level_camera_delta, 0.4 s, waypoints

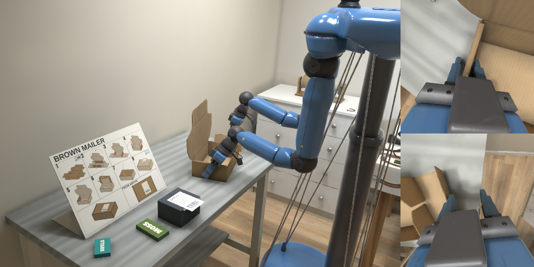R 188 724 1776, -28 96 11, 37 0 93, 58. L 50 762 1404, -55 83 -9, 17 21 96, 30. Base. Camera 1590, 1 38 93, 100 -3 0

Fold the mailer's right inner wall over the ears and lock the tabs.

R493493494500500499505 L499509500501501503495 B500500500
